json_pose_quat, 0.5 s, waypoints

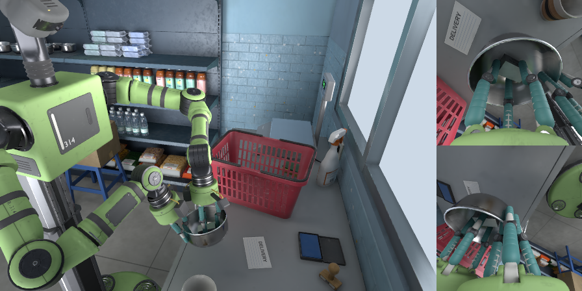R 467 -34 149, 37 11 -92, -54 -78 -31, 10. L 519 23 153, 18 -17 -97, -13 -98 15, 38. Camera 733 -531 770, -28 83 -49, 95 32 0
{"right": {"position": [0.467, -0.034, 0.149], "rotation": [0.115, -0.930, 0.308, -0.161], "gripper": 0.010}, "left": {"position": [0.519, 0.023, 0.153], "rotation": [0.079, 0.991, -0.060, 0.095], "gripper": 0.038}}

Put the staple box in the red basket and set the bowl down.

{"right": {"position": [0.466, -0.033, 0.150], "rotation": [0.118, -0.930, 0.308, -0.162], "gripper": 0.000}, "left": {"position": [0.500, 0.051, 0.269], "rotation": [0.076, 0.991, -0.060, 0.095], "gripper": 0.034}}
